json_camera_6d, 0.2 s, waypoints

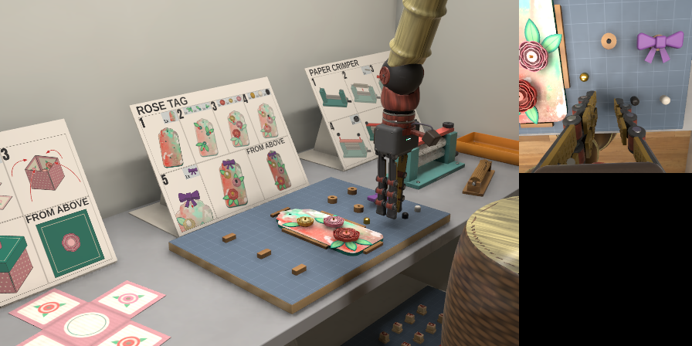R 280 67 1315, 0 94 34, 71 -24 66, 26. Camera 582, -1 -94 -34
{"arm": {"position": [0.280, 0.067, 1.315], "rotation": [-0.706, -0.239, 0.667, 0.708, -0.244, 0.663], "gripper": 0.026}}

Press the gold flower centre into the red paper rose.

{"arm": {"position": [0.275, 0.053, 1.310], "rotation": [-0.785, -0.206, 0.584, 0.619, -0.269, 0.738], "gripper": 0.026}}
